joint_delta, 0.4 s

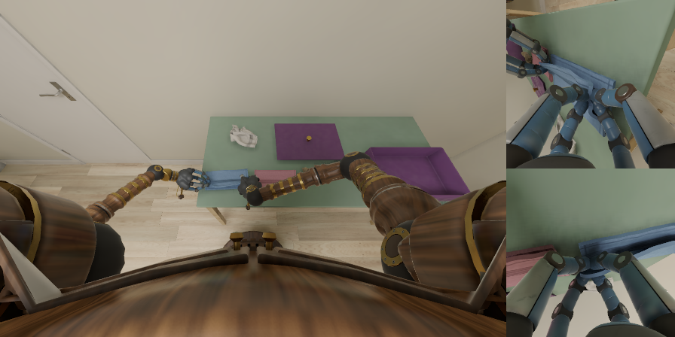R joints 29 53 -134 104 -4 -70 77, 511 40 835, 61 18 -78, 56 60 57, 4, tips 0 -12 175, 11 -3 174, -2 11 175, -13 2 176. L joints 86 51 -121 82 109 -55 -57, 500 280 836, 7 -77 -64, -73 40 -56, 4, tips 0 11 176, 12 -1 177, 3 -12 176, -11 2 176. Torso joints 561. Base. Head 0 62. Camera 100 3 1786, 47 0 -88, 0 -100 0

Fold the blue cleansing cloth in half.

R498493494496488493504496t500512492i481503487m502479486r522497485 L502498496498494497485496t500488491i476501484m497524484r522497485 B500500500 E501500
